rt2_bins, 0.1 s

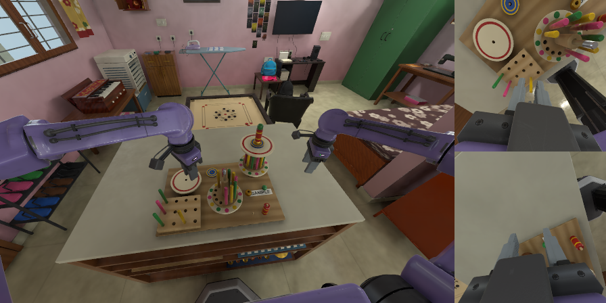R 487 -398 183, 0 0 -100, -94 34 0, 48. L 457 65 252, 0 -1 -100, -79 -61 0, 21. Base. Camera 131 -11 661, 71 -10 -70, -14 -99 0

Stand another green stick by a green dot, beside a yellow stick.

0 128 128 128 128 128 128 126 128 145 123 128 128 137 199 128 128 128
